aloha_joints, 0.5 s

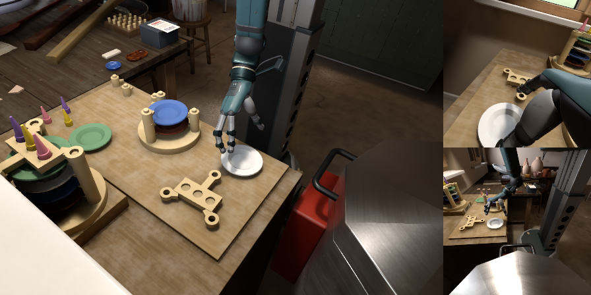R joints -23 82 117 -66 40, 435 194 811, 10 46 -88, 99 -14 4, 96, tips 15 -20 120, 21 103 125, 4 112 123. Torso joints 835. Camera 912 448 1294, -60 -40 -70, -60 80 5
[-0.398, 1.425, 2.048, -1.153, 0.697, 1.00, 0.015, -0.020, 0.120, 0.021, 0.103, 0.125, 0.004, 0.112, 0.123, 0.835]

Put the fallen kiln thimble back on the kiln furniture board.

[-0.282, 1.061, 2.330, -0.636, 0.272, 1.00, 0.015, -0.019, 0.120, 0.022, 0.115, 0.120, 0.004, 0.113, 0.121, 0.835]
